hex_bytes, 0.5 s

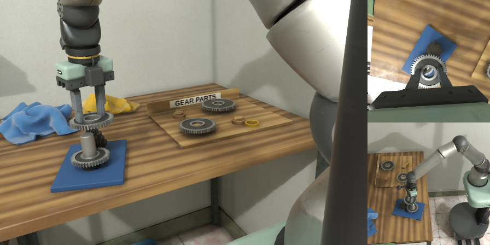R -222 223 673, -8 99 8, 70 0 71, 43. Base. Camera 357, -2 35 93, 100 5 0

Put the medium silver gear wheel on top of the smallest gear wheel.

7B47188B88127FE7A4BE7800800800
